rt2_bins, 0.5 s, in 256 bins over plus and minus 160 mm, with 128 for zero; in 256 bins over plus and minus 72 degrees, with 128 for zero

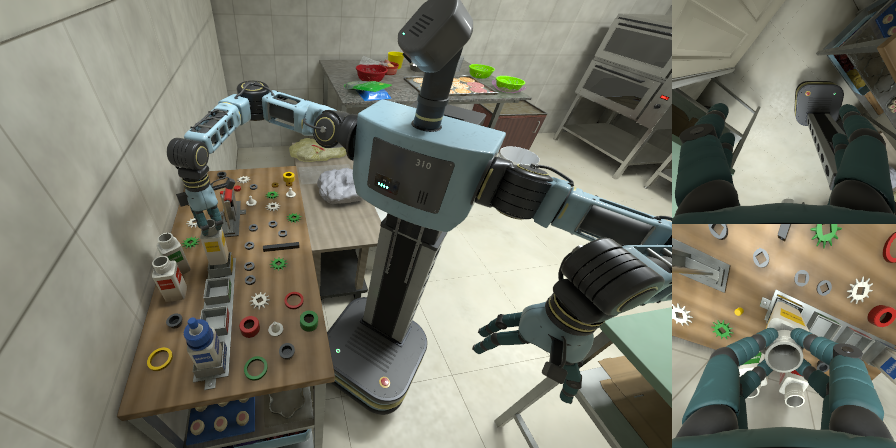R 390 -429 1044, 1 0 -100, 36 93 0, 12, tips 19 -13 130, 19 14 130, -19 17 130, -19 -17 130. L 362 340 1140, 0 0 -100, 0 -100 0, 112, tips 19 66 131, 19 -66 131, -19 -66 131, -19 66 131. Base. Camera 733 192 1628, -64 -39 -66, -56 83 5

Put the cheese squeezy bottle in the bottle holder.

0 128 128 103 128 128 128 255 128 128 128 128 128 128 128 128 128 128 128 128 128 128 128 128 128 128 0 128 128 128 128 128 128 128 128 128 128 128 128 128 128 128
